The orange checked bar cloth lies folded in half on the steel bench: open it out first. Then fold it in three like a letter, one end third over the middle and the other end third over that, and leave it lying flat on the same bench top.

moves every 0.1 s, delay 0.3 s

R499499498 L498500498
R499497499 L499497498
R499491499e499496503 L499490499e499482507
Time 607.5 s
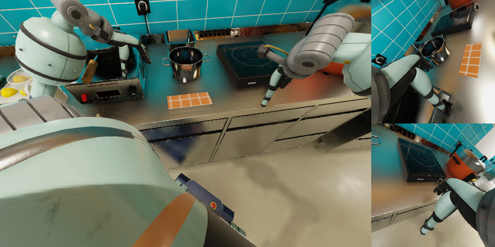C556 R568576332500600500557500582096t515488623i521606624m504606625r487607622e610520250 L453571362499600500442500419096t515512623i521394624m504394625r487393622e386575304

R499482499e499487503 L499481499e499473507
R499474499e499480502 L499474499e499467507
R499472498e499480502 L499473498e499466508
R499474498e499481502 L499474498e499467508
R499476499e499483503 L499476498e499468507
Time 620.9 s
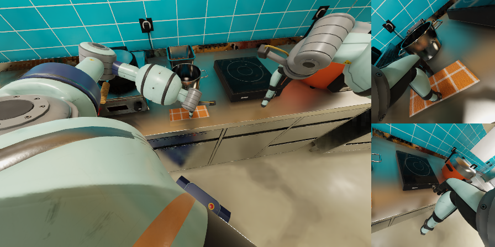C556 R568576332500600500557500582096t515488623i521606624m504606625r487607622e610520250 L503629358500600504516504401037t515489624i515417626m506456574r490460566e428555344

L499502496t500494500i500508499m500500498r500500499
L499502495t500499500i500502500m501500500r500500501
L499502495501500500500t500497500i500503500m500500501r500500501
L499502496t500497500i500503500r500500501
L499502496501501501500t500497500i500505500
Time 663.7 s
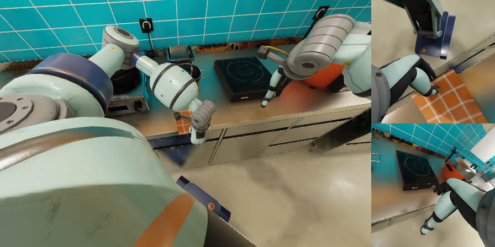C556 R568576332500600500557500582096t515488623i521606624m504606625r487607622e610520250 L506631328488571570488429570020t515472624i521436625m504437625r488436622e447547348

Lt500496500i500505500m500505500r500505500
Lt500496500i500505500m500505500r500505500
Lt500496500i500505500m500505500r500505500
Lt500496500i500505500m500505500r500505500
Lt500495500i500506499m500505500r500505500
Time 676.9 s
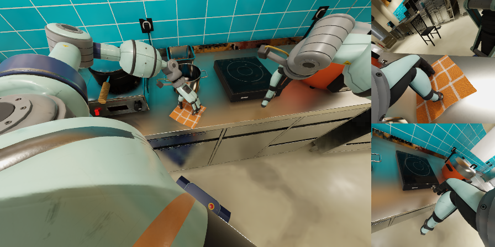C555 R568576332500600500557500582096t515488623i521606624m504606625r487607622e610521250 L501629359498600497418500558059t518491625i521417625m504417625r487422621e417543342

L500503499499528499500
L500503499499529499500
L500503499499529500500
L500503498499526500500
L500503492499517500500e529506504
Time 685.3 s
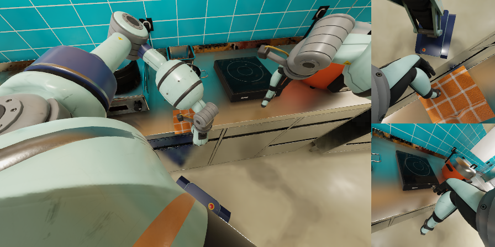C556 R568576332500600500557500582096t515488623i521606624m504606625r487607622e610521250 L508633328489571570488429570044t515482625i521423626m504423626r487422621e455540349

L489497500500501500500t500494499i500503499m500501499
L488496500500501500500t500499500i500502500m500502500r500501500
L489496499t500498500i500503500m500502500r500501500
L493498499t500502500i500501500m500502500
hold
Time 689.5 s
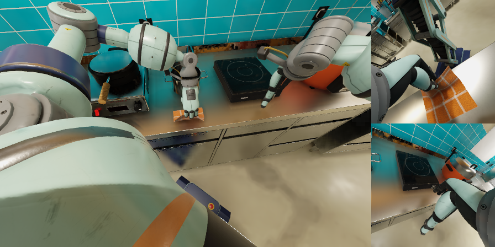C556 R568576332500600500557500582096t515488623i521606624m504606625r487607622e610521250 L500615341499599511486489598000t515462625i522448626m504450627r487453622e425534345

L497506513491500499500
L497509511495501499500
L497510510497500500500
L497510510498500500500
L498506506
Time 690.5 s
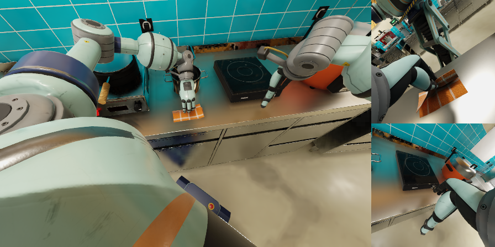C556 R568576332500600500557500582096t515488623i521606624m504606625r487607622e610521250 L498621352502599486486514598000t515462625i522448626m504450627r487453622e431542347

L498499499
hold
hold
hold
hold
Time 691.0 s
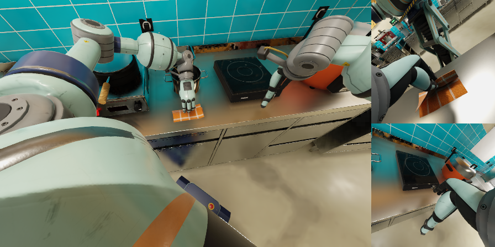C556 R568576332500600500557500582096t515488623i521606624m504606625r487607622e610521250 L498621352502599487486514598000t515462625i522448626m504450627r487453622e431542347

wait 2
Lt501490497i499506498m500503498r500499500
Lt500496498i499500499m500497498r500494500
Lt500505499i500492500m500489499r500490500
Lt500509499i500488500m500487499r500487500
Lt500510500i500489500m500489500
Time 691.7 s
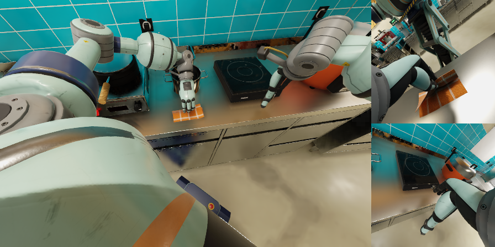C556 R568576332500600500557500582096t515488623i521606624m504606625r487607622e610521250 L498620352502599487486514598000t515462625i522448626m504450627r487453622e431542347

Lt500505500i500495500r500492500
Lm500498500
hold
L498497499
L498493501e515500504
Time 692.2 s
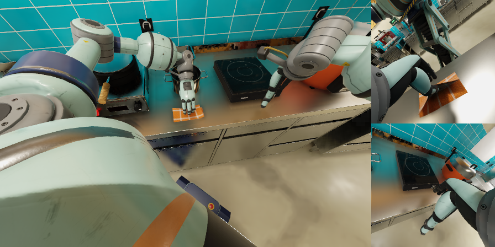C556 R568576332500600500557500582096t515488623i521606624m504606625r487607622e610521250 L498620352502599487486514598020t515471624i521436626m504436625r487438622e431542347

L498489502503500501500e512493503
L499486499510500502500
L500484498513493502500t500503500i500497500m500498500r500497500
L500491500508477502500t500506500i500494500m500494500r500494500
L500496504502464501500t500509500i500491500m500491500r500491500
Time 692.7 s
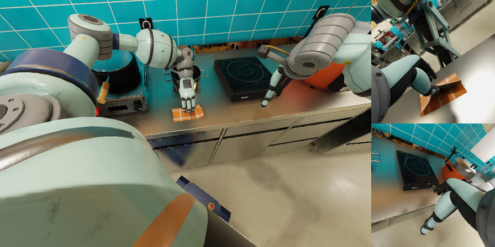C556 R568576332500600500557500582096t515488623i521606624m504606625r487607622e610521250 L498618353502599488486512598020t515471624i521436626m504435625r487435622e431539347

L500499507500458500500t500510500i500490500m500490500r500490500e481501494
L500499507500456499500t500510500i500490500m500490500r500490500e481500494
L501499507500456500500e482500491
L501498506500458500500t500504500e485500492
L501498505500459500500e489496493
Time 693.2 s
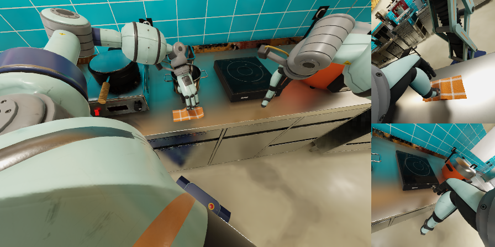C556 R568576332500600500557500582096t515488623i521606624m504606625r487607622e610521250 L499614355500600500445500584038t515479624i521427626m504426625r487426622e419536343

L500498505500461499500e494494496
L500499504500467500500
L500499503500472500500
L501499502500474500500
L500499501500482500500
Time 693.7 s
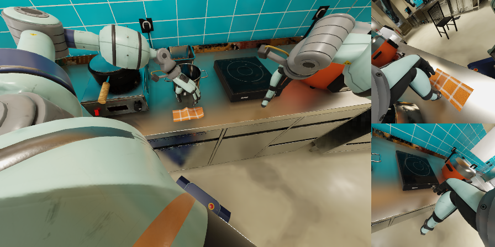C556 R568576332500600500557500582096t515488623i521606624m504606625r487607622e610521250 L500614359500600500403500523052t515486624i521420626m504420625r487419622e405533336

L499498499500492500500
L498499498500498500500
hold
hold
hold
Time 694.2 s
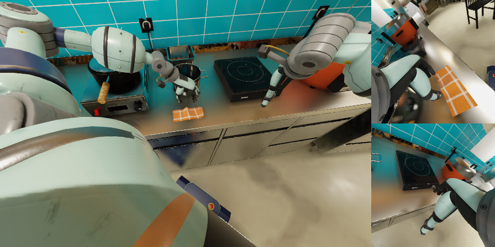C556 R568576332500600500557500582096t515488623i521606624m504606625r487607622e610521250 L500613361500600500401500486052t515486624i521420626m504420625r487419622e402532334

hold
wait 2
L502515496498499498500e514510510
L504529494495498497500e518517513
Re499506503 L502529495496498498500e519516512
L501517497e515510509
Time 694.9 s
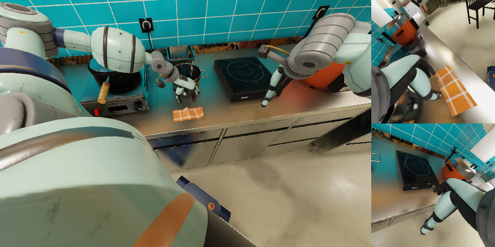C556 R568576332500600500557500582096t515488623i521606624m504606625r487607622e610521250 L500614361501600500401501486052t515486624i521420626m504420625r487419622e402532334

Re498500503 L500511497e514508508
L499511497e514508508
L499508498
L499506498
L500505498
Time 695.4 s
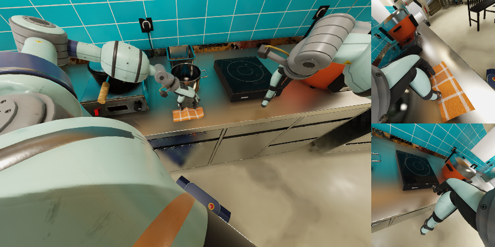C556 R568576332500600500557500582096t515488623i521606624m504606625r487607622e610521250 L501625359503600495401502484052t515486624i521420626m504420625r487419622e405538336

L499505498
hold
L499501497
hold
hold
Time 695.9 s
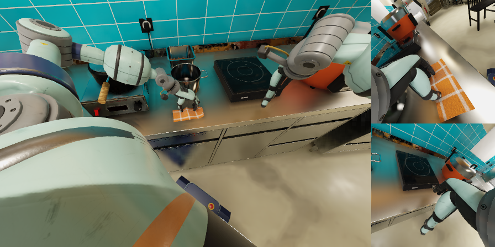C556 R568576332500600500557500582096t515488623i521606624m504606625r487607622e610520250 L502629360503600495401503484052t515487624i521420626m504420625r487419622e406540337

Lt501501500i500498499m500499500r500499500
Lt501505500i500494499m500495500r500495500
Lt501510500i499489499m500492500r500492500
Lt501515500i500489500m500490500r500490500
Lt500518499i500490500m500489500r500490500
Lt500519498i500491501m500488500r500489500
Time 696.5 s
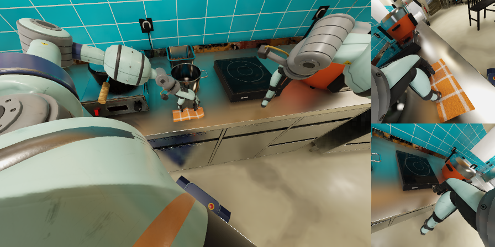C556 R568576332500600500557500582096t515488623i521606624m504606625r487607622e610520250 L502629360503600495401502484057t515488624i521416625m504417625r487416622e406540337

Lt500517497i500493500m501488500r500491500
Lm501489499
Lt500505499i500499500m501492500
Lt501500500m500495500
Lt500497501m500501500
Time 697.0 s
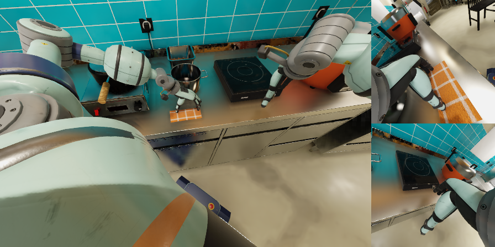C556 R568576332500600500557500582096t515488623i521606624m504606625r487607622e610520250 L502629360503600495401502484096t515514622i521400625m504400625r487400622e406540337

Lt500494502i500503500r500502500
Lt500493503m500503501r500505500
Lt500492503i500504501m500503501r500506500
hold
hold
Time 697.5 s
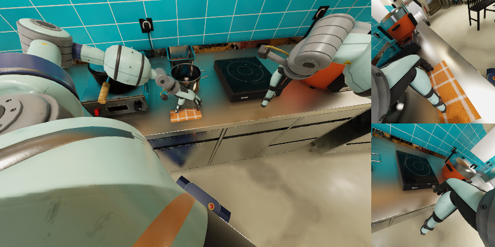C556 R568576332500600500557500582096t515488623i521606624m504606625r487607622e610520250 L502629360503600495401502484096t515514622i521402625m504396625r487400622e406540337

L499493498t500493502i500503500m500502500r500501500
L499485498t500488503i500506500m500504500
L500478499501500500500t500486503i500508500m500505500r500501500
L500476500503500501500t500503499i500492499m499499500r500494500
L499475500503500502500
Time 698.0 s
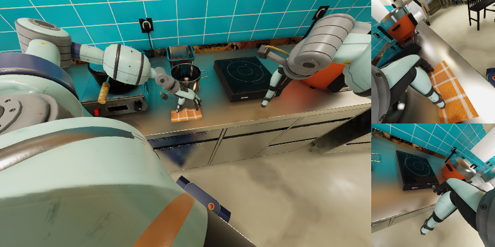C556 R568576332500600500557500582096t515488623i521606624m504606625r487607622e610520250 L501627360503600495401502484088t515505625i521406626m505400626r487406622e406539337

L499477500503500502500
L499485500t500504499
hold
hold
hold
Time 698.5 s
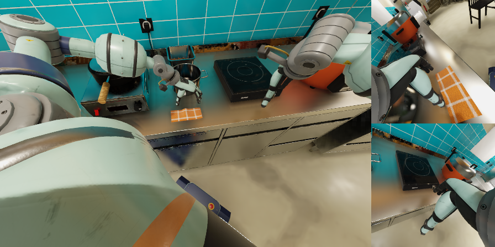C556 R568576332500600500557500582096t515488623i521606624m504606625r487607622e610520250 L501616361501600500401501484091t515506625i521400625m504400626r487400622e402537334

hold
hold
hold
L500500497
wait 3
L491483497500505501500t500504499i500496499m500496499r500495500
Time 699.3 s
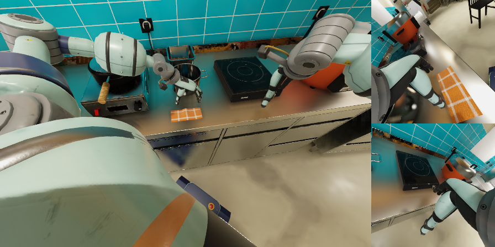C556 R568576332500600500557500582096t515488623i521606624m504606625r487607622e610520250 L501615361501600500401501484093t515507624i521400625m504400626r487400622e402536334

L483467495500509500500
L479459494500512499500
L479463493500512500500
L487476496
L495490498500503500500
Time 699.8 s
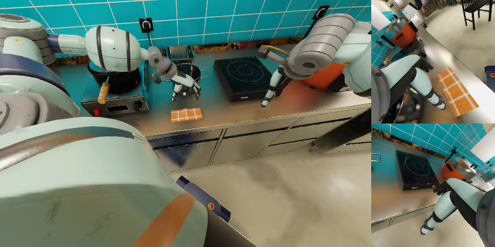C556 R568576332500600500557500582096t515488623i521606624m504606625r487607622e610520250 L497607360500600500400500492096t515510624i521396624m504396625r487395622e398535331

hold
hold
hold
hold
hold
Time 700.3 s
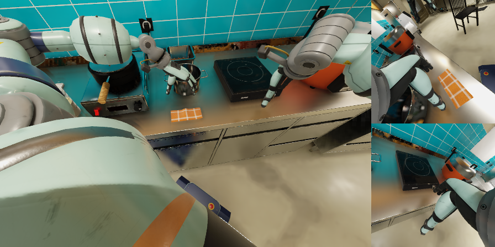C556 R568576332500600500557500582096t515488623i521606624m504606625r487607622e610520250 L493599359501600500400501502096t515511623i521396624m504396625r487395622e393535327

hold
hold
hold
hold
hold
hold
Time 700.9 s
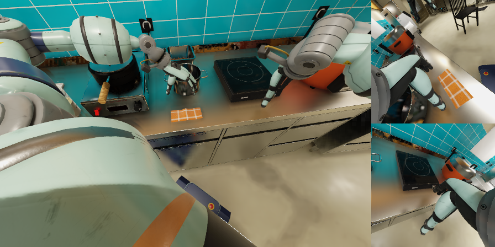C556 R568576332500600500557500582096t515488623i521606624m504606625r487607622e610520250 L493599359501600500400501502096t515511623i521396624m504396625r487395622e393535327

hold
hold
hold
hold
hold
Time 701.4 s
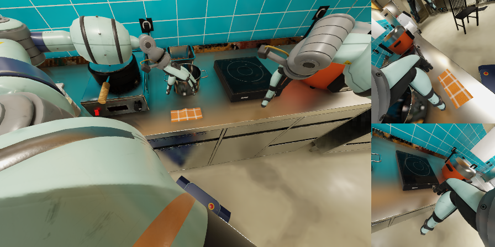C556 R568576332500600500557500582096t515488623i521606624m504606625r487607622e610520250 L493599359501600500400501502096t515511623i521396624m504396625r487395622e393535327

hold
hold
hold
hold
hold
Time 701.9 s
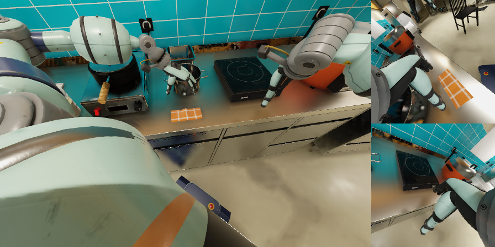C556 R568576332500600500557500582096t515488623i521606624m504606625r487607622e610520250 L493599359501600500400501502096t515511623i521396624m504396625r487395622e393535327

done
